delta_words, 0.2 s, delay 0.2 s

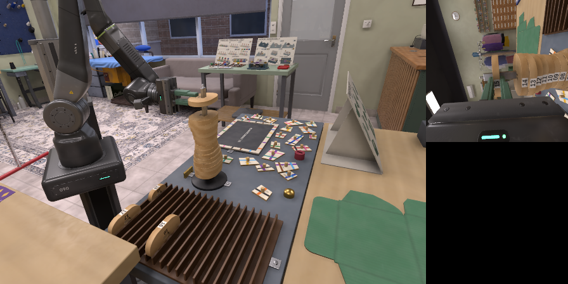R -67 188 701, 89 1 -46, -1 100 1, 13. Base. Camera 464, -2 43 90, 100 5 0

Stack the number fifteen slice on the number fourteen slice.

R down 15 tipaway 0 close 13 B500500500
